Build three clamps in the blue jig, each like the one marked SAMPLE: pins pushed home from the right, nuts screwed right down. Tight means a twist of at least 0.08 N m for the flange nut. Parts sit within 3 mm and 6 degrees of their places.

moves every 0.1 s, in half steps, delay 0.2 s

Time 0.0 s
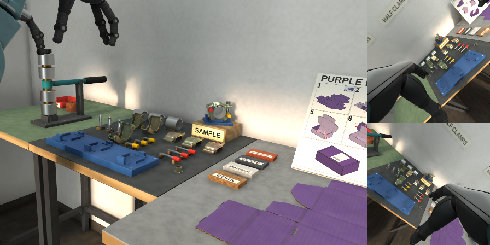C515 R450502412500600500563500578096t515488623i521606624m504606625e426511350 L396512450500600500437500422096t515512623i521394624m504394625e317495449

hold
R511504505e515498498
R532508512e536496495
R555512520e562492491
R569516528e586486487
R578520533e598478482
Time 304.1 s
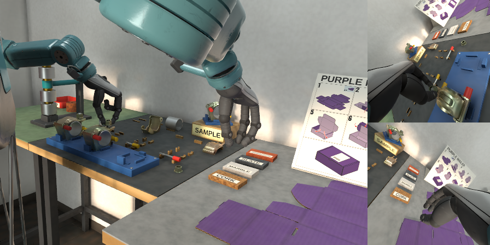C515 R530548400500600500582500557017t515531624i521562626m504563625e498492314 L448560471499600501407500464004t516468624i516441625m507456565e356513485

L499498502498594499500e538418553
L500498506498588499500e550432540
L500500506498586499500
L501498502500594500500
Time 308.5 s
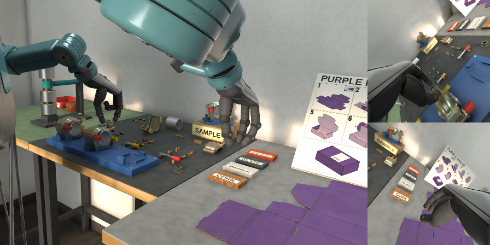C515 R530548400500600500582500557017t515531624i521562626m504563625e498492314 L448559472501600499436500423014t515474624i516433626m507456574e362522475

L501504498499458502500
L501502498499478502500
hold
hold
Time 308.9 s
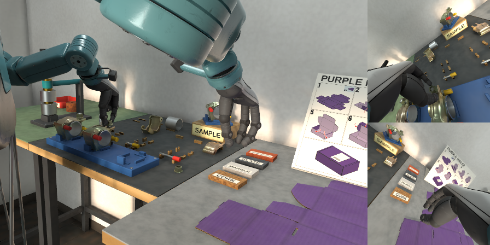C515 R530548400500600500582500557017t515531624i521562626m504563625e498492314 L448560472501600500474500403014t515474624i516433626m507456574e373528464

L500500500500500500500i500501500
L500500500500496500500t500496500i500506500e505498505
hold
L499500502502510501500t500496500i500506500
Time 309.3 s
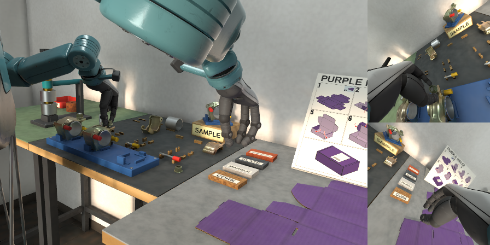C515 R530548400500600500582500557017t515531624i521562626m504563625e498492314 L448560471500600500481500402014t515474624i516433626m507456574e373528463

L499502502502530501500t500496500i500506500
L500502500500554500500i501506500
L500500500500572500500t500501500i500503499
L500500500499592502500t500495498i501508497m500501499
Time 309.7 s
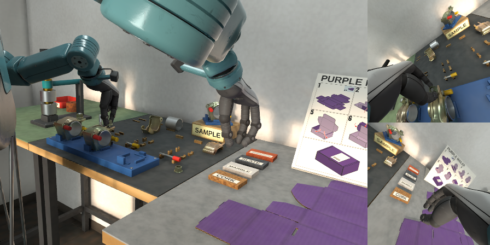C515 R530548400500600500582500557017t515531624i521562626m504563625e498492314 L448560472500600501477501403007t515470624i515439626m507456574e372527465

L500502500498606501500t500488496i502513495m500500497e433436584
L498502499498614499500t501483495i503515494
L498500501498614499500m500500497
L498500501498608499500m500500497
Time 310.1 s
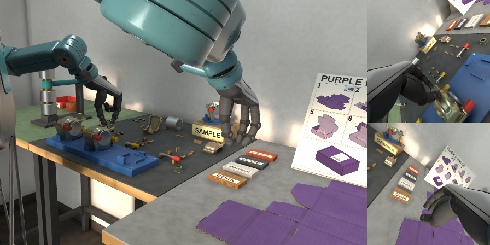C515 R530548400500600500582500557017t515531624i521562626m504563625e498492314 L448561472499600501427500431006t516470624i516442625m507456574e359519479

L499500502498602499500m500500497
L502500501498598499500m500500497e531422556
L501500502498592501500e551422550
L500500506499588502500m500500497
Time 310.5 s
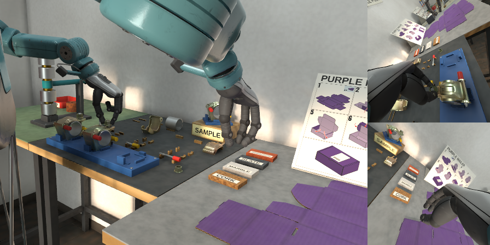C515 R530548400500600500582500557017t515531624i521562626m504563625e498492314 L448561472500600501400499505004t516468624i517442625m507456570e355503493

L501500504499592502500
L500500500498596501500
L500500500498602499500m500500497e584502489
L502500501500610500500
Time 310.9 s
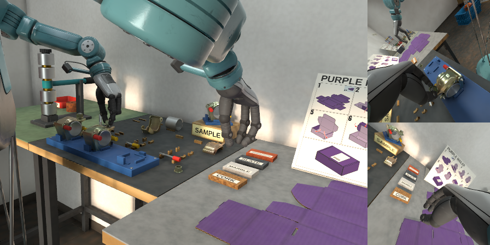C515 R530548400500600500582500557017t515531624i521562626m504563625e498492314 L448561472499600501425499566004t515468624i517442625m507456567e366493499

L502500501500614500500
L501500498500616500500
L500500500502616501500
L500500500502616501500e592482458
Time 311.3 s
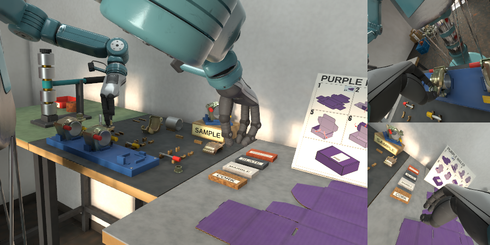C515 R530548400500600500582500557017t515531624i521562626m504563625e498492314 L448561472500600500491500600004t515468624i517442625m507456564e385494495

L502500501502604501500
L502500501502590501500
L500500500502570501500
L500500500502550501500
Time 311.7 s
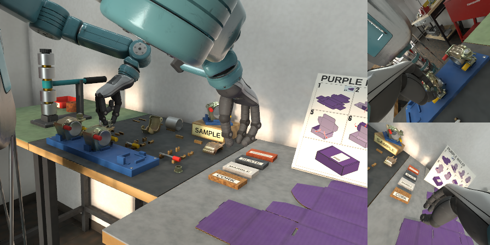C515 R530548400500600500582500557017t515531624i521562626m504563625e498492314 L448561472500600499574501568004t515468624i517442625m507456563e403491487

L502500499500530500500
hold
hold
L499498502502494499500t502487496i501513495m500499499
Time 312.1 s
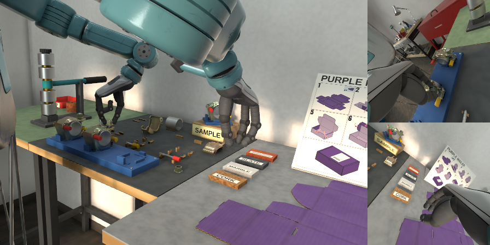C515 R530548400500600500582500557017t515531624i521562626m504563625e498492314 L448561472499600500593501536004t515468624i517442625m507456563e408490484

L501498502501486498500t501494498i500506498
L501496502500476500500t500501500i501500500m500501500
L500494500500464500500i501499500m500501501
L500494500500446500500t500501500i500498500e477500519
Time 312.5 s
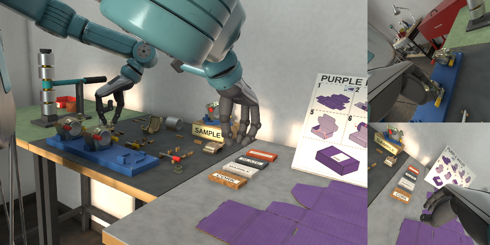C515 R530548400500600500582500557017t515531624i521562626m504563625e498492314 L448561472500600500593500538005t515469624i516441625m507455563e408490484

L500498500500430500500t500502500i500498500
L499500502500410500500t500504500i500496500
L498502499501394498500t500505500i499494500m500502503
L498500499501386498500t500503500m500500506e406510544
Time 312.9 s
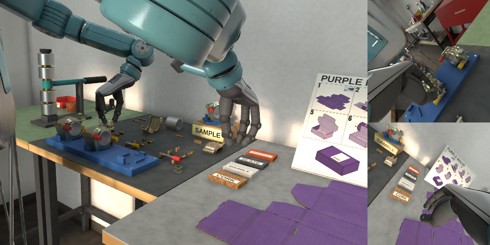C515 R530548400500600500582500557017t515531624i521562626m504563625e498492314 L449560472500600500577500564007t515470624i516439626m507456564e403491487

L498500501498386499500t500501500m499499507
L500500500498386499500t500499500m499500506
L500500500500386500500m500500502e396496527
L498500499501392498500m500500502
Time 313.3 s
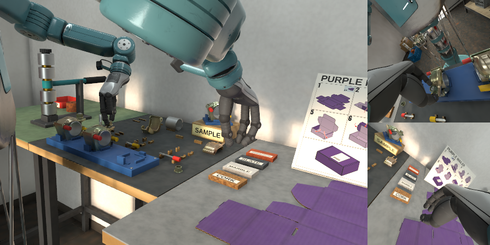C515 R530548400500600500582500557017t515531624i521562626m504563625e498492314 L448560472500600501501499600015t515475624i516433626m507457569e385493495

L496502499501400498500m500500502
L499502498499406498500e434502501
L499500496499408498500m500500502e442528485
L500498494499408498500e447560466
